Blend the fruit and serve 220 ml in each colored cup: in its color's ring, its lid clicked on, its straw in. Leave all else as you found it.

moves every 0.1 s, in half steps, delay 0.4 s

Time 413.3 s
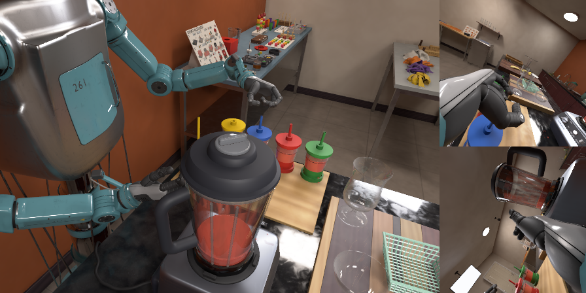C534 R478612400558449563570492429000t565595580i523580605m505584611e371621364 L536607467489535407401501512014t517473606i518433608m507457574e448611520

L419532513500518500500
L430544506500514500500
L440556499498510500500
L446560497498508500500
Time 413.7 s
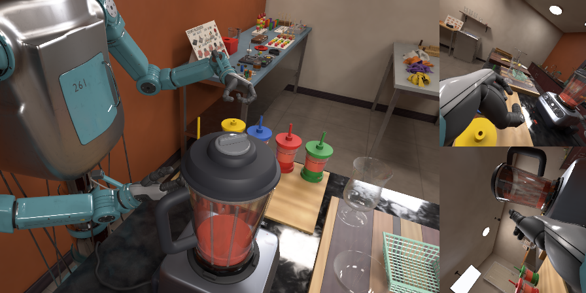C534 R478612400558449563570492429000t565595580i523580605m505584611e371621364 L515608472475536410404500527014t517473606i518433608m507457574e435614528

L453556496500506500500
L461546495
L478528498500502500500
hold
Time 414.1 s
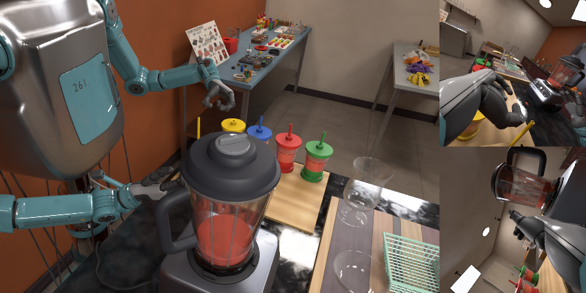C534 R478612400558449563570492429000t565595580i523580605m505584611e371621364 L498617474466536413407500537014t517473606i518433608m507457574e423617531

hold
hold
hold
L493500485
